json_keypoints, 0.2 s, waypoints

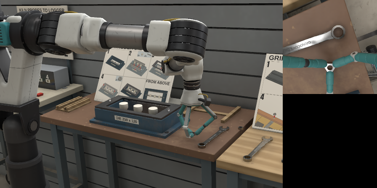R 385 -466 850, 0 0 -100, -52 85 0, 13, tips 0 -13 167, 11 6 167, -12 7 167. Base. Camera -872 -963 1467, 83 47 -30, 47 -88 -6
{"arm": {"points": [385.2, -466.1, 969.8, 393.6, -480.5, 849.8, 376.3, -452.3, 849.8], "thumb": [0.0, -12.6, 166.8], "index": [11.0, 6.4, 166.8], "middle": [-11.7, 6.7, 166.8]}, "base": [0.0, 0.0, 0.000]}

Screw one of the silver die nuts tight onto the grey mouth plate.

{"arm": {"points": [400.3, -440.7, 1005.1, 407.5, -447.8, 885.1, 392.5, -434.7, 885.1], "thumb": [0.0, -9.9, 165.6], "index": [6.7, 3.7, 164.3], "middle": [-8.0, 4.1, 164.1]}, "base": [0.0, 0.1, 0.000]}
